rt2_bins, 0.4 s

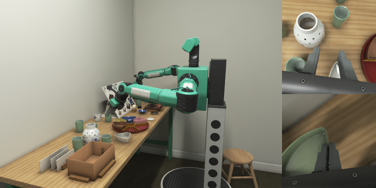R 725 -572 126, 43 -23 -87, -46 -89 1, 3. L 508 496 190, 60 -13 -79, -21 -98 0, 36. Base. Camera -59 1612 559, 30 -93 -20, -95 -31 -1

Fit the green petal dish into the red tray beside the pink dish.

0 74 170 161 128 128 163 255 128 128 128 128 128 128 172 128 128 128
